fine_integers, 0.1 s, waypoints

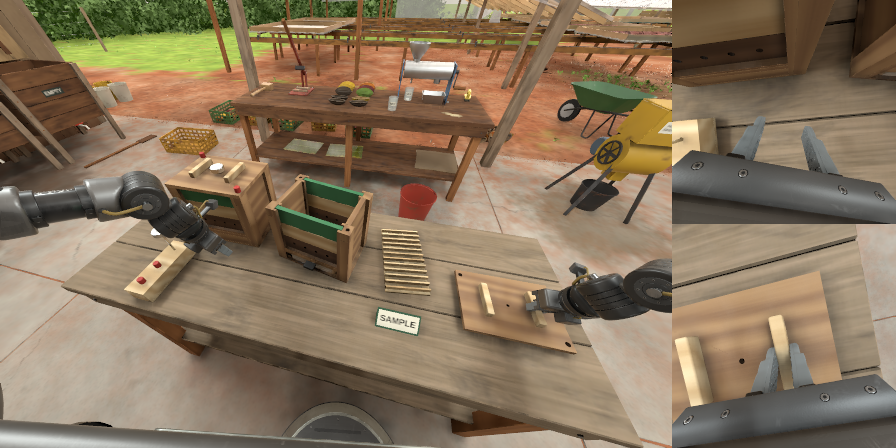R 440 -549 863, 32 -7 -95, -18 -98 1, 18. L 560 388 930, 34 -4 -94, -48 -87 -14, 52. Base. Head 3 45. Camera 132 3 1480, 71 4 -71, 5 -100 0
43992,-54895,86305,30492,-2795,5054,1778,55999,38807,92953,-29410,7907,-5336,5169,0,0,0,502,7848

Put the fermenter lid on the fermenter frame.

44193,-53990,92119,30547,-2627,5171,41,55980,38889,93003,-29415,7907,-5348,5169,2,0,1,428,7849
